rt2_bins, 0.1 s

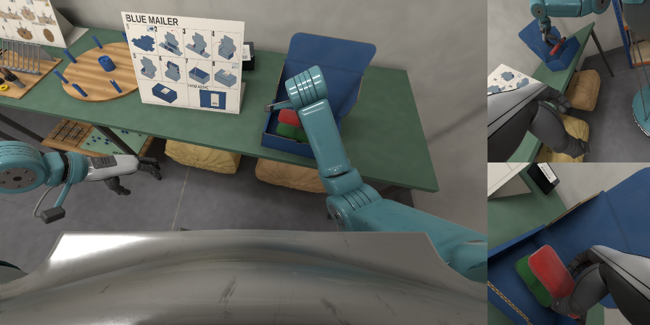R 507 -195 921, -8 -27 -96, 96 -29 0, 50, tips 15 13 124, 21 78 125, 4 78 125. L 294 279 911, -3 -3 -100, -61 80 -1, 71, tips 15 -4 125, 22 -90 126, 4 -90 126. Base. Head 0 63. Camera 122 0 1368, 45 0 -89, 0 -100 0

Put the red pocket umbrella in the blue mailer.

0 130 127 126 128 128 127 161 128 128 128 128 128 128 128 128 128 128 128 128 128 128 128 66 128 128 128 128 128 128 128 128 128 128 128 128 128 128
